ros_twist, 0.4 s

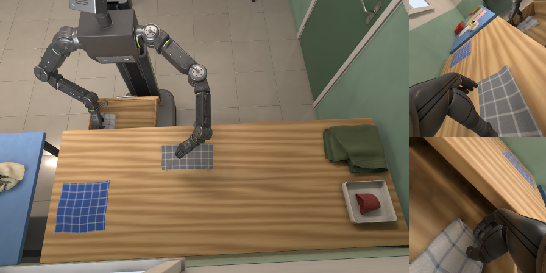R 326 -180 713, -15 0 -99, 99 0 -15, 24, tips 13 21 104, 17 58 105, 3 58 105, -11 59 102, -23 61 92. L 588 351 888, 0 0 -100, -34 94 0, 81, tips 12 10 103, 18 -89 104, 3 -90 105, -11 -91 102, -23 -85 87. Base. Camera 1063 432 2217, -38 2 -92, 5 100 0

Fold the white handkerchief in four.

right_twist: {linear: {x: -0.001, y: 0.000, z: -0.063}, angular: {x: 0.00, y: 0.00, z: 0.00}}
right_gripper: {position: 0.027}
right_thumb: {thumb_x: 0.000, thumb_y: 0.000, thumb_z: 0.000}
right_index: {index_x: 0.000, index_y: 0.000, index_z: 0.000}
right_middle: {middle_x: 0.000, middle_y: 0.002, middle_z: -0.001}
right_ring: {ring_x: 0.000, ring_y: 0.000, ring_z: 0.000}
right_little: {little_x: 0.000, little_y: 0.000, little_z: 0.000}
left_twist: {linear: {x: 0.000, y: 0.000, z: 0.000}, angular: {x: 0.00, y: 0.00, z: 0.00}}
left_gripper: {position: 0.081}
left_thumb: {thumb_x: 0.000, thumb_y: 0.000, thumb_z: 0.000}
left_index: {index_x: 0.000, index_y: 0.000, index_z: 0.000}
left_middle: {middle_x: 0.000, middle_y: 0.000, middle_z: 0.000}
left_ring: {ring_x: 0.000, ring_y: 0.000, ring_z: 0.000}
left_little: {little_x: 0.000, little_y: 0.000, little_z: 0.000}
cmd_vel: {linear: {x: 0.000, y: 0.000}, angular: {z: 0.000}}
